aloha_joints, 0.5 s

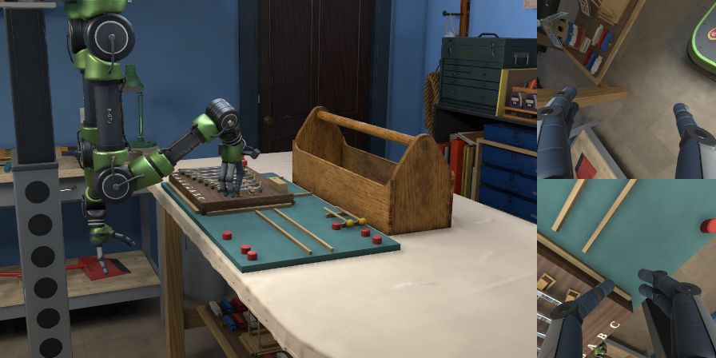R joints 2 -7 132 27 -97 142, 416 -186 1056, -3 -3 -100, -70 -72 5, 32, tips 0 -25 145, 12 24 147, -12 24 146. L joints 87 -5 59 -3 -71 -63, 161 451 664, 54 2 -84, -74 -47 -49, 126, tips 0 75 145, 12 -74 147, -12 -74 147. Torso joints 753. Base. Camera -150 -1919 1528, 35 91 -23, 93 -36 0
[1.525, -0.091, 1.034, -0.050, -1.233, -1.093, 1.00, 0.000, 0.075, 0.145, 0.012, -0.074, 0.147, -0.012, -0.074, 0.147, 0.032, -0.126, 2.303, 0.470, -1.688, 2.485, 0.25, 0.000, -0.025, 0.145, 0.012, 0.024, 0.147, -0.012, 0.024, 0.146, 0.753, 0.000, 0.000, 0.000]

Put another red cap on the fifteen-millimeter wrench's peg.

[1.524, -0.091, 1.034, -0.050, -1.232, -1.093, 1.00, 0.000, 0.075, 0.145, 0.012, -0.074, 0.147, -0.012, -0.074, 0.147, 0.525, -0.212, 2.313, 0.634, -1.823, 2.121, 0.25, 0.000, -0.025, 0.145, 0.012, 0.024, 0.147, -0.012, 0.023, 0.146, 0.753, 0.000, 0.000, 0.000]
